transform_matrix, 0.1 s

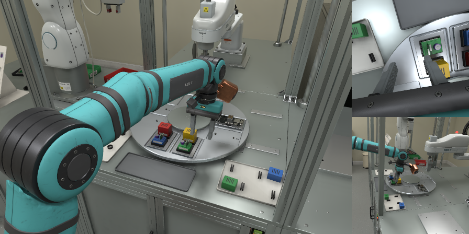R 681 -393 113, -17 8 -98, 40 92 0, 53. Base. Camera -47 -308 647, 84 0 -54, 0 -100 0
matrix: -0.903 0.396 -0.165 0.681 0.389 0.918 0.076 -0.393 0.182 0.004 -0.983 0.113; gripper: 0.053
base: 0.000 0.000 0.000

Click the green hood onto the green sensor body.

matrix: -0.904 0.420 -0.079 0.606 0.418 0.908 0.036 -0.437 0.087 0.000 -0.996 0.091; gripper: 0.058
